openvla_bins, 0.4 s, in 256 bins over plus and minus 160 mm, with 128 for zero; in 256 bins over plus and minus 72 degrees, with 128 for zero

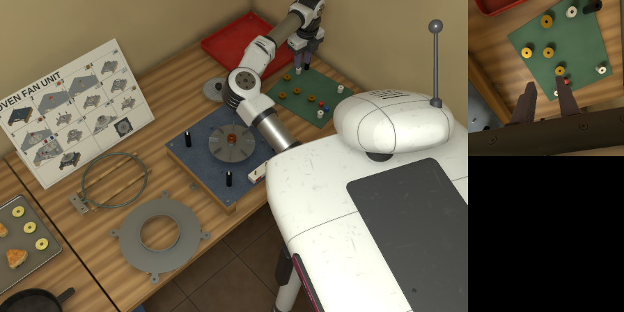R 221 -305 1582, 0 57 82, 82 -47 32, 29. Base. Camera 1311, 0 -56 -83

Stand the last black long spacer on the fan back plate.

151 87 186 128 123 121 67 128 128 128
